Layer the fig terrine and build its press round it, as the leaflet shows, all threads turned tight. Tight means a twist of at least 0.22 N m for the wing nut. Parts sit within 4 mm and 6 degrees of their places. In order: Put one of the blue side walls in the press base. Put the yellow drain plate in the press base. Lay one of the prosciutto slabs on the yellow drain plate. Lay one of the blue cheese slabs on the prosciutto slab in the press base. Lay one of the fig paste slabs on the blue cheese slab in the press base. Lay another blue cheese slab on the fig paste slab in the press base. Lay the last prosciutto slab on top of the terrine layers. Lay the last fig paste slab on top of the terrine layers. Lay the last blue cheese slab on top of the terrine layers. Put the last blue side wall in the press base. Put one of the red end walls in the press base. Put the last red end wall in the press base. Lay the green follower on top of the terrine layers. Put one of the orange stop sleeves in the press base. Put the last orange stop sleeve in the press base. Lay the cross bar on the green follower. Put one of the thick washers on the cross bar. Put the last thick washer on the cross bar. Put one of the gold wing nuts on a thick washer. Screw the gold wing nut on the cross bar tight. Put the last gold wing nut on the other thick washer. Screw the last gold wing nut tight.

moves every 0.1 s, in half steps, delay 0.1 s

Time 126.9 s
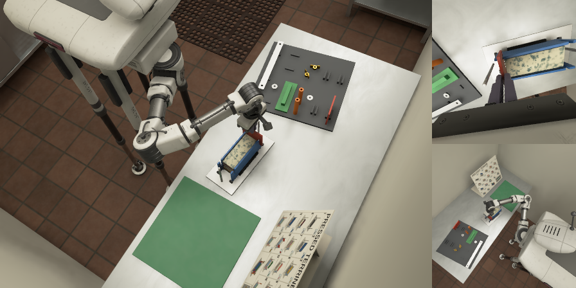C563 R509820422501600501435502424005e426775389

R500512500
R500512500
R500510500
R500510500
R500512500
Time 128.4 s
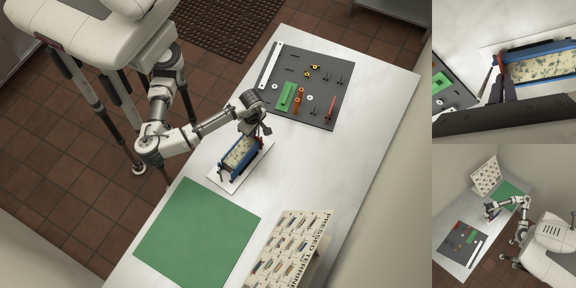C563 R509829421501600501435501424005e425780388

R500512500
R500512500
R500508500
hold
R500500500
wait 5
R500500500500500500510
hold
hold
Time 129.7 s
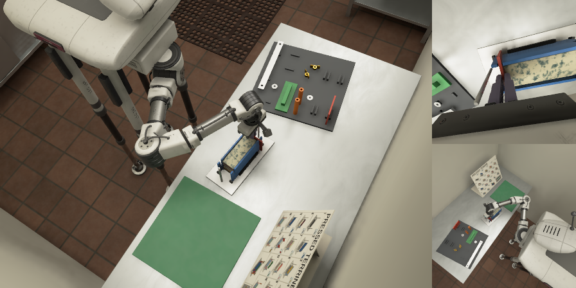C563 R509831422501600501435501424005e425781388

hold
hold
hold
hold
hold
R500486500
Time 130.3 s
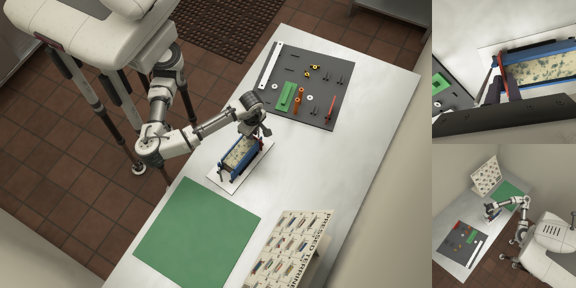C563 R509831422501600501435501424015e425781388

R497468499500500500509
R494440499
R494418499e498460508
R509410504500504500500e513450510
R526418512501510502500e532448511
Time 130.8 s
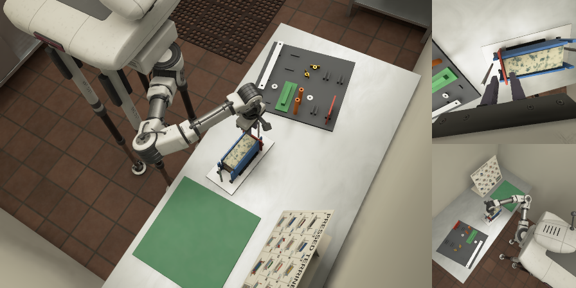C563 R509817421501600501435502424024e425776389

R541446517501522502500e547454511
R551472518500532500500
R559492520500536500500
R569502524500538500500
R576512528500538500500e575478515
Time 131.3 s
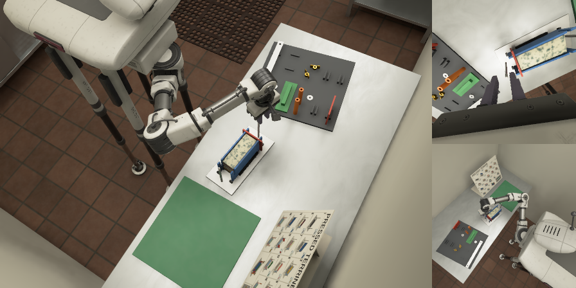C563 R521807426501600501419501442024e437765392

R582518530500538500500e578480520
R584518530500538500500e580484523
R584518530499538498500e583496524
R584518530499536498500e587522519
R583520531499536498500e585530520
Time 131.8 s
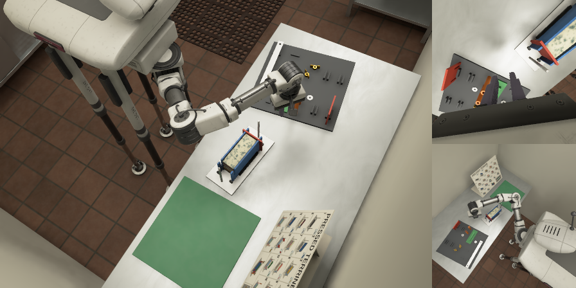C563 R545812434500600500403500476024e462763398

R584520530500538500500e582518530
R584518530500538500500e577506537
R583518531499538498500e576504543
R582518530499538498500e570506546
R579518529501538497500e566508546
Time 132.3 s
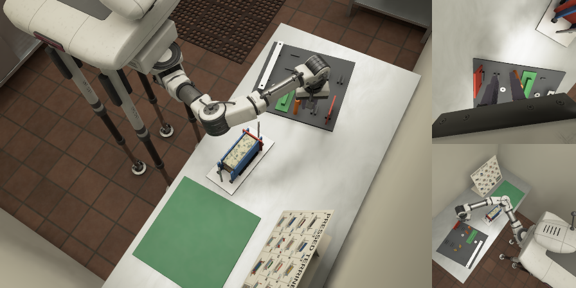C563 R566817442500600500401500510024e483766408

R572518526502536499500e562510547
R563516522500536500500
R554514519499532498500
R548514517499524498500
R542514514500514500500
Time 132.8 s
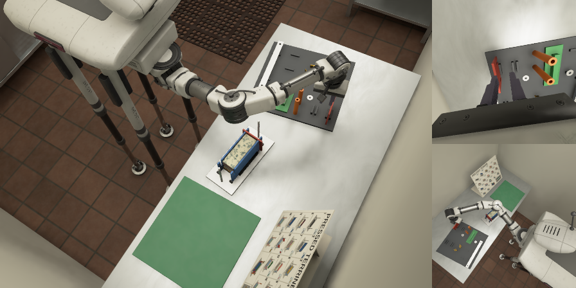C563 R581821447500600500407500537024e495768417

R533514512
R523512507
R512508504
hold
hold
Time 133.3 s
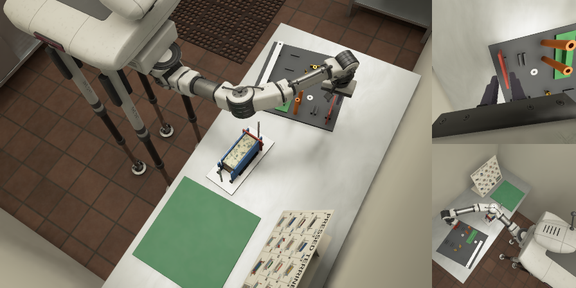C563 R588824449500600500409500541024e502772423

hold
R500512500
R500524500
R500530500e500508496
R500526500
R500524500
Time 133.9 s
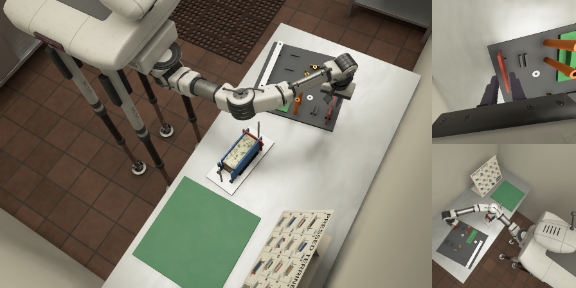C563 R588829449500600500409500541024e502773423

R500520500
R500512500
R500504500
hold
R500500500500500500476
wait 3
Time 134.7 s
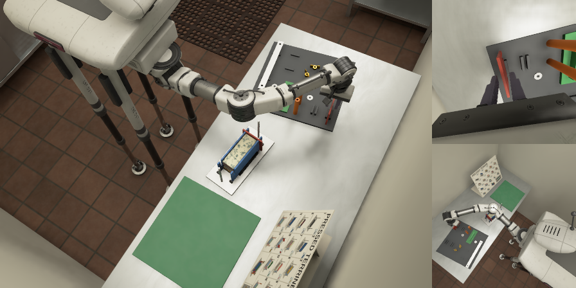C563 R588832449500600500409500541024e502775422

hold
hold
hold
hold
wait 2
R500478500
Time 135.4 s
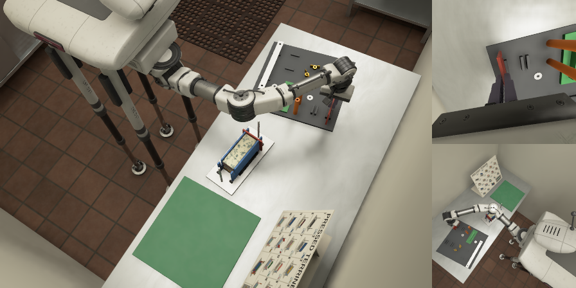C563 R588832449500600500409500541005e502775422

R496456498
R479432489e478462490
R458426477500502500500e461454475
R446438470500514500500e450458465
R445460468500526500500e449468463
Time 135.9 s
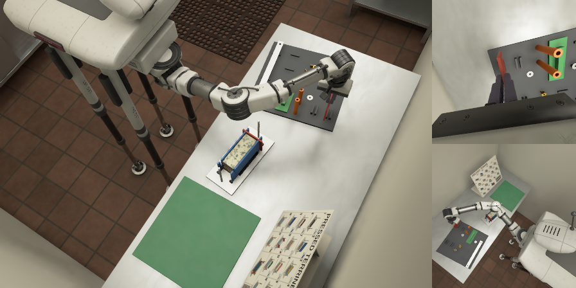C563 R581817445500600500410500544005e495766418

R445476468500534500500
R441482468500538500500
R434484465500540500500e444496455
R431488460501540502500e441504454
R430490459501540502500
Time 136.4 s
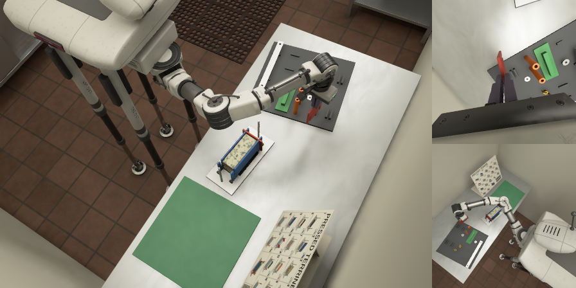C563 R566812438501600500428501569005e483762409

R427492458501540502500
R425490459500538500500
R425492459500538500500e428508462
R425490459500540500500e428510467
R425492459501540502500e423500474
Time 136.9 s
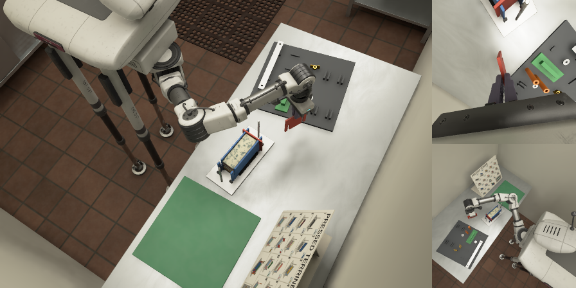C563 R545810426501600500460500592005e460763397

R425490459501540502500
R425490459498540501500
R427490458498540501500
R427492458500538500500e418486496
R425492459501538502500e416486500
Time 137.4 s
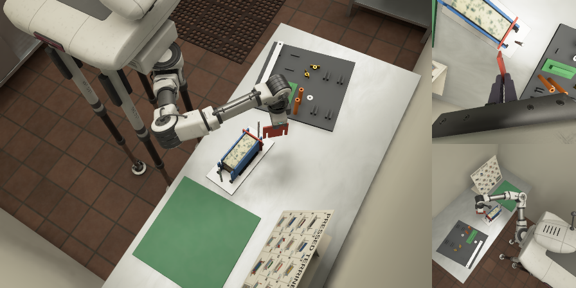C563 R528807416500600499492501600005e443761394

R425490459500540500500e416488505
R425490459500540500500e418490508
R427490458500538500500e420492511
R427492458501538502500e425504508
R428492460501540502500e431524502
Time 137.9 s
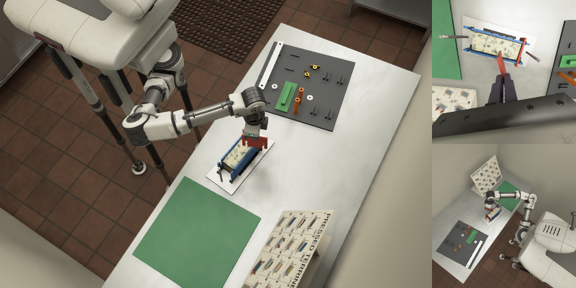C563 R508805406501600500526500596005e421758395

R432494462500540500500e435524505
R439498465500538500500
R446500470500538500500
R451504474500536500500
R454512474498524501500
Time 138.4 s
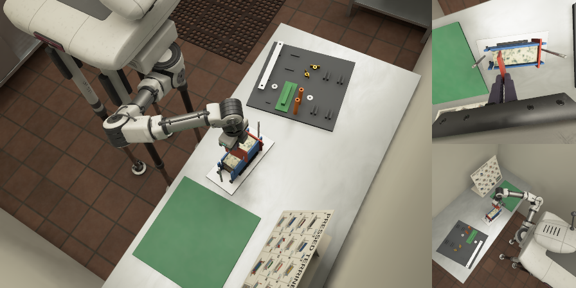C563 R492804397501600500558500581005e404762398

R457518475e459510513
R467522480501502502500e469510510
R479520489
R492514495
hold
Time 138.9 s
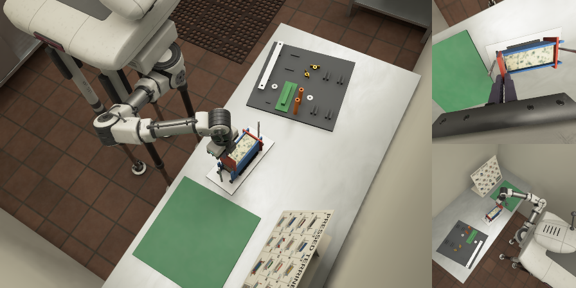C563 R483809392500600500564500576005e395764401

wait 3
R500502500
R502504499502502496500
R501508497
R501510497502500499500
R500512500
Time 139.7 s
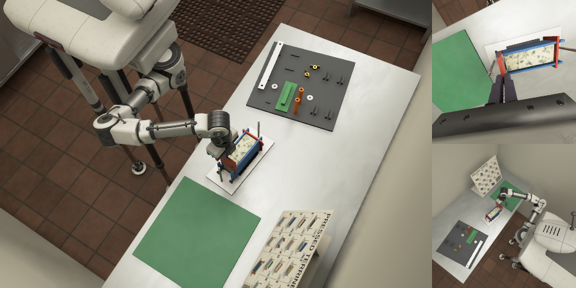C563 R484810392501600501565498576005e394766401

R501510502
R500510500
R500512500
R500512500
R500510500
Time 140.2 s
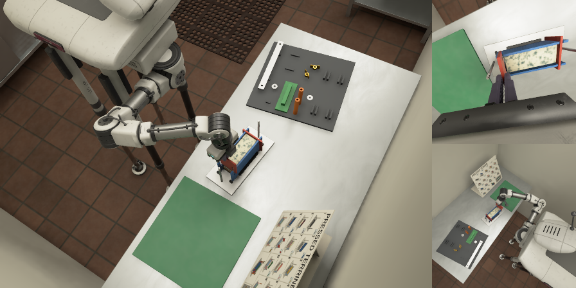C563 R484813392501600501565498576005e394768400

R500510500
R500512500
R500512500
R500512500
R500510500
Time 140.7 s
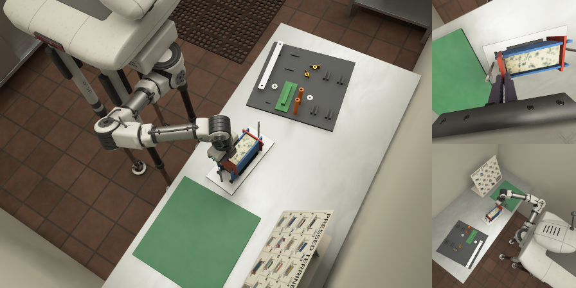C563 R484816392501600501565498576005e394769400

R500510500
R500512500
R500512500
R500510500
R500510500
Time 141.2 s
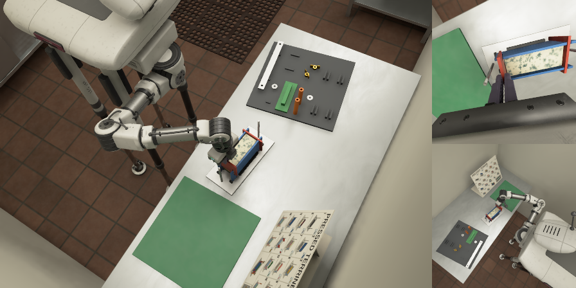C563 R484819392501600501565498576005e394770399

R500512500e498500501
R500512500
R500510500
R501510502
R501512502
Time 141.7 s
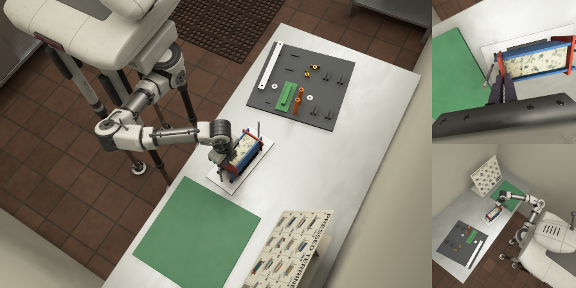C563 R484822392501600501565498576005e394771399

R500512500
R500512500
R500510500
R500510500
R500510500
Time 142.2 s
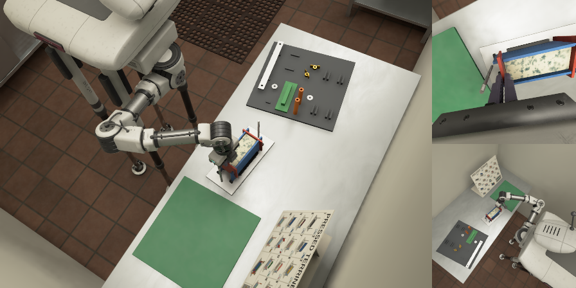C563 R484825392501600501565498576005e394773399

R500512500
R500512500
R500512500
R500510500
R500510500
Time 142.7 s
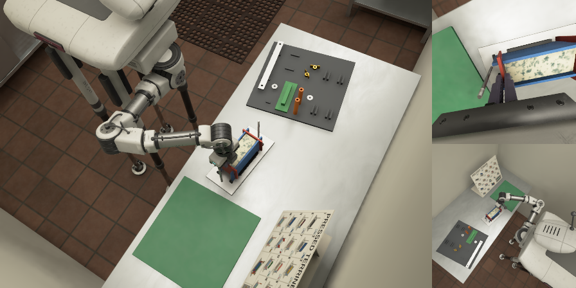C563 R484828392501600501565498576005e394774398

R500512500
R500512500
R500510500
R500508500
Re498496501
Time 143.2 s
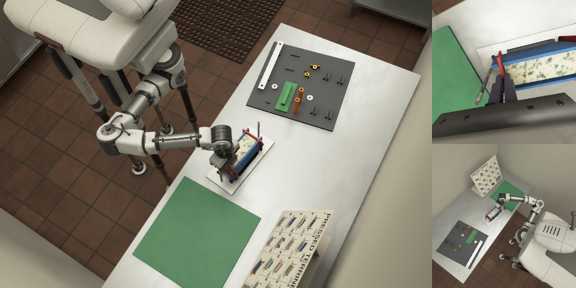C563 R484831392501600501565498576005e393776398

hold
hold
hold
R500500500
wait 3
R500500500500500500510
hold
hold
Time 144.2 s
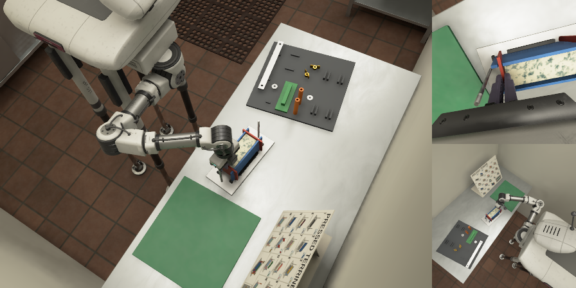C563 R484831392501600501565498576005e394775398

hold
hold
hold
hold
hold
hold
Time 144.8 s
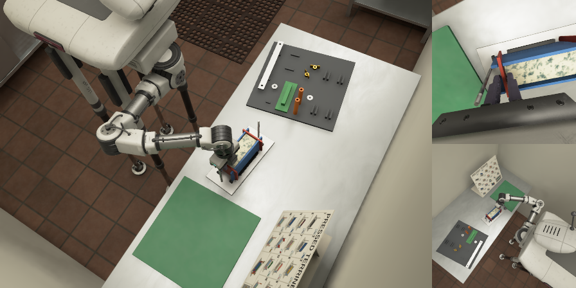C563 R484831392501600501565498576015e394775398

R500488500
R503474505500500500515
R512462528500498500500
R524458551500492500500
R528470560500478500500e528480492
R527486559500464500500e531490490
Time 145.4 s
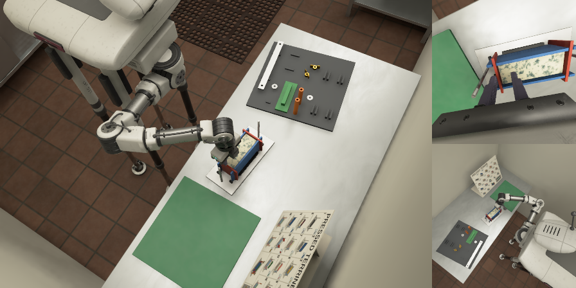C563 R487823399501600501561498579030e398771397

R526496561500456500500e534500486
R529500567500454500500e542504484
R534504575500454500500e550502481
R537506579500454500500e559498482
R539508579500454500500
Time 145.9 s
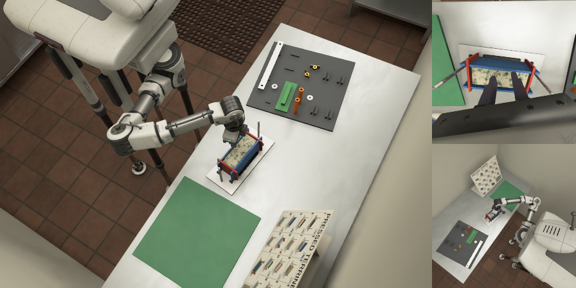C563 R494823414501600501530499595030e406771394

R539508579500454500500
R543510577500456500500
R546510575500456500500e588498490
R551510572500454500500e593498495
R554510568499454498500e596502500
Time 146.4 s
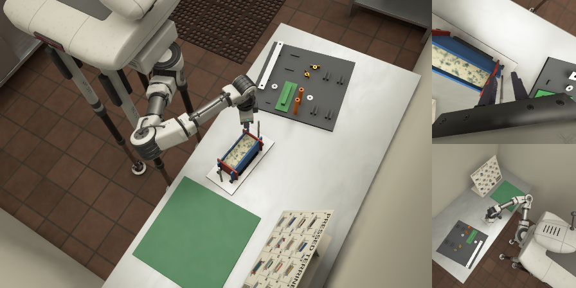C563 R505825435500600501490499599030e427771390

R555512567500454500500e598508503
R557514566500456500500e597506509
R561516561500456500500e596508514
R564516559500454500500e597512520
R566516558500454500500e592514523
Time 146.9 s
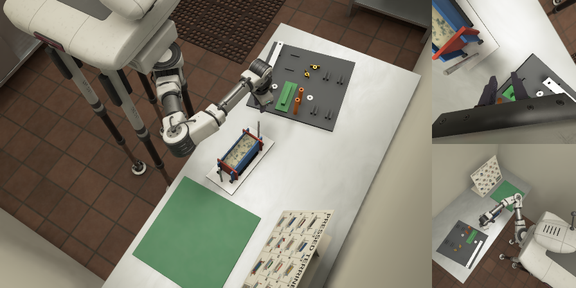C563 R521829453500600500447500585030e458773393

R568516557500454500500e588512528
R563516553500456500500
R560516548499456498500
R551514541501456497500
R545512536500460500500
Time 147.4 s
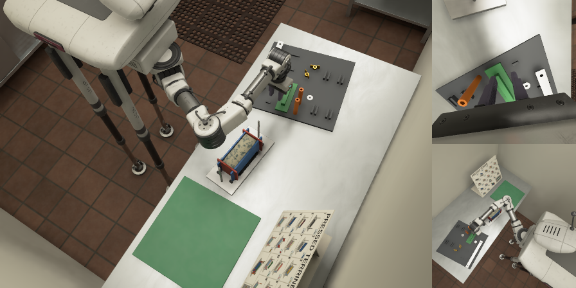C563 R537833466500600500420500560030e476776400

R538512531500472500500
R535514530500484500500e535504523
R528514523
R519512516
hold
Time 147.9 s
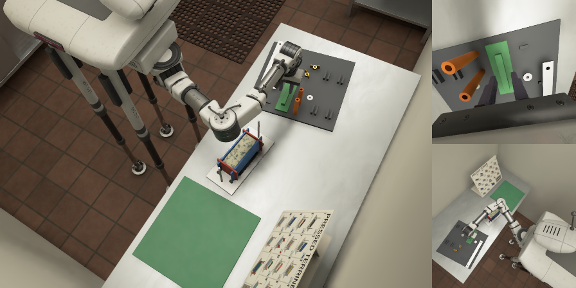C563 R546836474499600500408500540030e487779407

hold
R500500500
hold
R501502502
R505506509
R509514518
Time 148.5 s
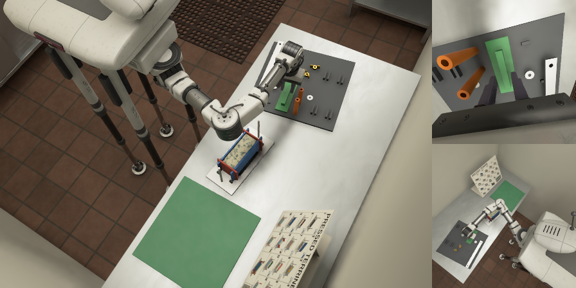C563 R548838475500600500409500540030e489779408

R511522529
R513526532
R508532521
R502534508
R500524500
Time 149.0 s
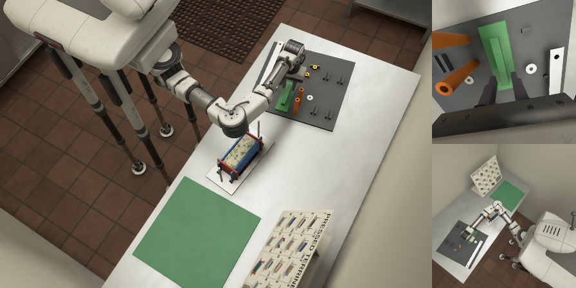C563 R550843481500600500409500540030e494782411

hold
hold
R500498500502500499479
hold
R500500500
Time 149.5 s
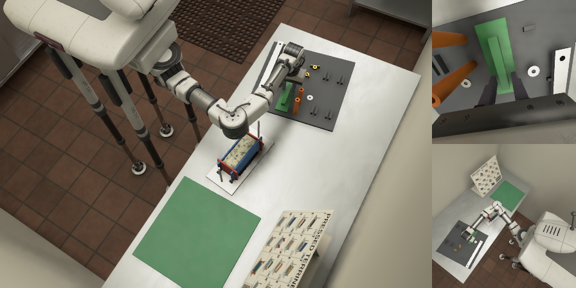C563 R550846481500600500409500541030e494784411

hold
hold
hold
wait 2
R500490500e498484501
R499472498e497476502
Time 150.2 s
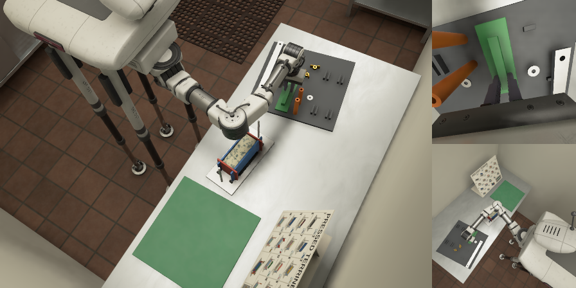C563 R550846481500600500409500541015e493783411

R495440491498502501500
R487412482498506501500
R479398473500508500500
R474396465500510500500e461448482
R466404453500510500500e448448476
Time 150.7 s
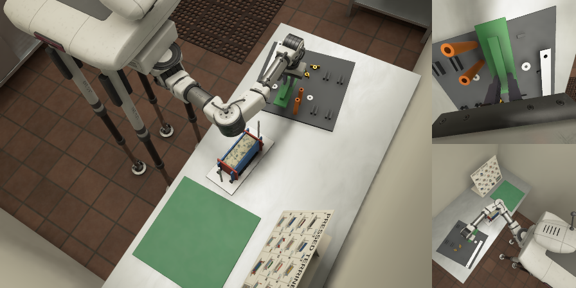C563 R547827477500600500410500544015e487773408

R457414442500510500500
R448432426498510501500
R441446416498510501500e416484458
R437464409498510501500e406494454
R436474408501510502500e401502457
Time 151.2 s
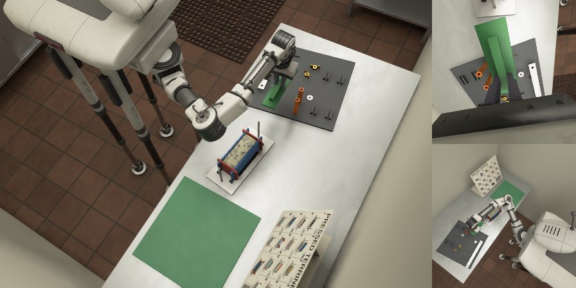C563 R536809461501600500414501552015e472767400

R435478406501510502500e400508463
R433480407498510501500e390492474
R433480407498510501500e385480484
R433484407498510501500e389492488
R435500406500510500500e396510491
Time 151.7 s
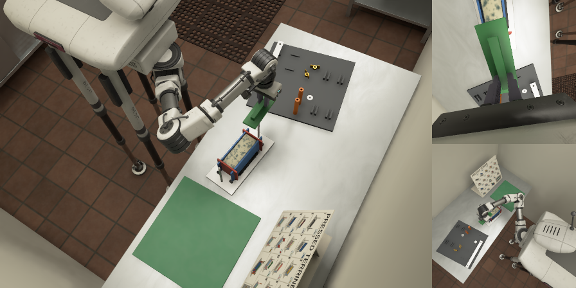C563 R517802435501600500420500560015e438766392

R439524408501510502500e394504499
R447550422e408510503
R457568437498504501500e429530499
R470574459e455542495
R482566474
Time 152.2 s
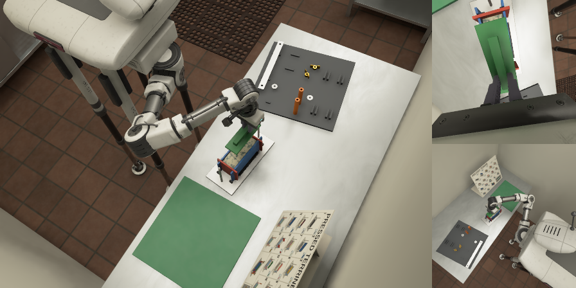C563 R503813415500600500424500565015e417772391

R492548486
R496530493
R498514497
hold
R500500500
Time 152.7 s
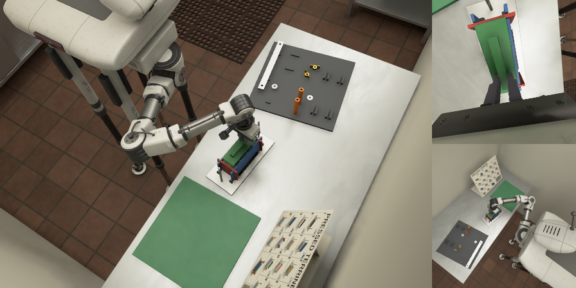C563 R501822412500600500424500565015e415777390

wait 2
R500500500
R500504500
R500508500501500497500
R500508500
R499508498
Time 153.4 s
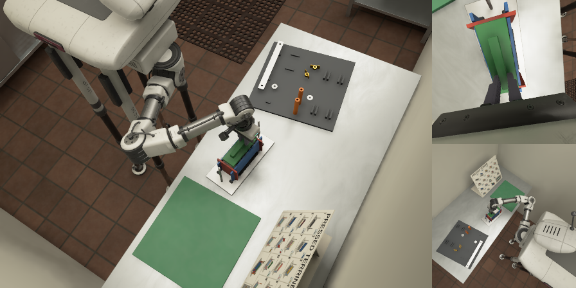C563 R501824412501600500424501565015e414778390

R500508500
R500510500
R500510500
R500512500
R500512500
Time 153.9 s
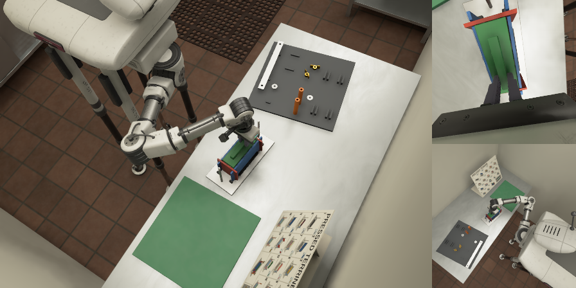C563 R501826412501600500424501565015e414779390

R500508500
hold
hold
R500502500500500500511
hold
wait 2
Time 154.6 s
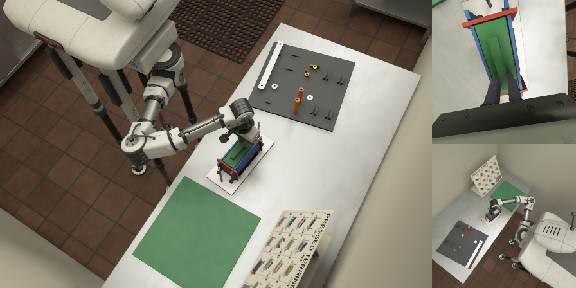C563 R501828412501600500424501565015e414780390

hold
hold
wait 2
R500480500e497486502
R502460503500500500504e502476503
R518440517e523462503
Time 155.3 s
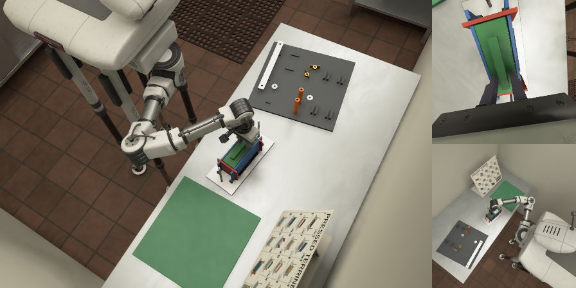C563 R501827412501600500424501565026e414779390

R536432536e550454502
R557442554e575454501
R571464566e593462502
R578484574e602470505
R579496576e603474512
